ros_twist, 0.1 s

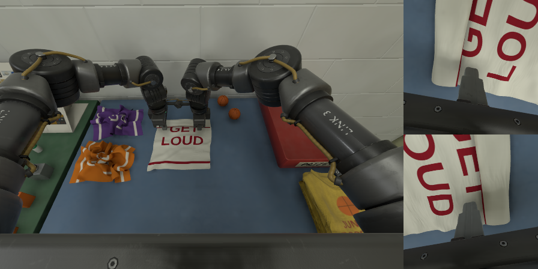R 594 10 833, 3 0 -100, 100 2 3, 0. L 596 169 833, 3 0 -100, -100 -3 -3, 0. Base. Head 0 54. Camera 137 0 1429, 57 0 -82, 0 -100 0

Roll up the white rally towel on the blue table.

right_twist: {linear: {x: -0.025, y: -0.003, z: 0.008}, angular: {x: 0.00, y: 0.00, z: 0.00}}
right_gripper: {position: 0.000}
left_twist: {linear: {x: -0.024, y: -0.001, z: 0.008}, angular: {x: 0.00, y: 0.00, z: 0.00}}
left_gripper: {position: 0.000}
cmd_vel: {linear: {x: -0.217, y: 0.000}, angular: {z: 0.00}}
head: {pan: 0.00, tilt: 0.00}
